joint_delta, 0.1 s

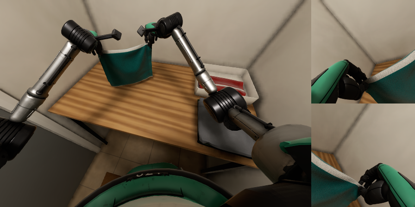R joints 59 10 -30 79 21 -61 13, 695 -65 274, 41 14 -90, 86 28 43, 0, tips 17 44 122, 22 60 125, 3 59 125, -12 53 121, -28 56 109. L joints 55 34 -41 105 8 -83 54, 623 176 278, 42 12 -90, -87 -24 -44, 0, tips 18 -46 122, 22 -60 127, 4 -56 126, -13 -49 121, -28 -52 109. Torso joints 282. Base. Head -7 49. Camera 101 -31 530, 59 -7 -80, -12 -99 -1

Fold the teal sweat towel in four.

Rt503532480i497478491m502490495r500500500 Lt503467480i498528487m500511494r500500500l500500500
